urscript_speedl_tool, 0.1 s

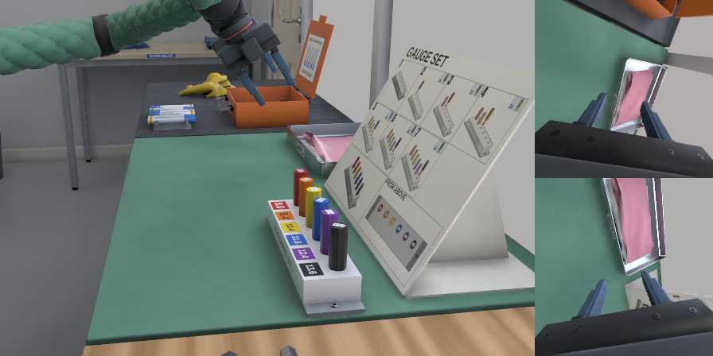R 14 193 1156, 52 85 9, 84 -53 15, 60. L -17 194 1346, 52 85 9, 84 -53 14, 60. Base. Camera 362, 0 31 95, 100 0 0

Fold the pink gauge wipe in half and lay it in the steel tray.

speedl(in_tool([0.001, -0.004, -0.002, 0.00, 0.00, 0.00]), a=5) # right
rq_move(117) # right
speedl(in_tool([0.001, -0.002, -0.003, 0.00, 0.00, 0.00]), a=5) # left
rq_move(116) # left
set_base([0.000, 0.000, 0.00])
